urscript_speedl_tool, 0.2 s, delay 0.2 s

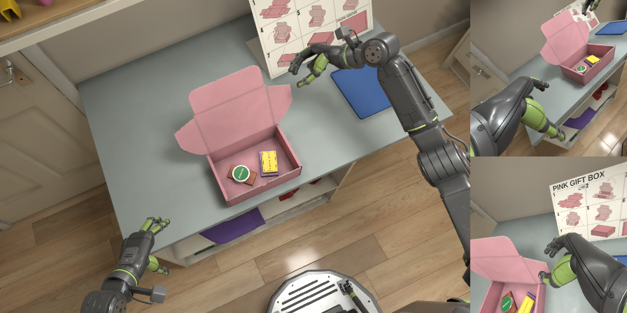R 97 786 550, -70 64 -32, -23 22 95, 39, tips 15 19 124, 24 74 125, 6 74 125, -10 40 66, -21 39 59. L -251 839 112, 24 96 16, 8 15 -99, 96, tips 16 12 123, 24 -106 124, 6 -106 125, -10 -40 66, -22 -39 60. Base. Camera 1867, -8 92 38, 100 9 0

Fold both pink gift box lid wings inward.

speedl(in_tool([-0.014, 0.034, 0.002, 0.01, 0.01, 0.01]), a=5) # right
rq_move(150) # right
set_thumb([0.000, 0.000, 0.000]) # right
set_index([0.000, 0.000, 0.000]) # right
set_middle([0.000, 0.000, 0.000]) # right
set_ring([0.000, 0.000, 0.000]) # right
set_little([0.000, 0.000, 0.000]) # right
speedl(in_tool([0.000, -0.029, 0.012, -0.02, 0.00, 0.00]), a=5) # left
rq_move(0) # left
set_thumb([0.000, 0.000, 0.000]) # left
set_index([0.000, 0.000, 0.000]) # left
set_middle([0.000, 0.000, 0.000]) # left
set_ring([0.000, 0.000, 0.000]) # left
set_little([0.000, 0.000, 0.000]) # left
set_base([0.011, -0.007, 0.00])
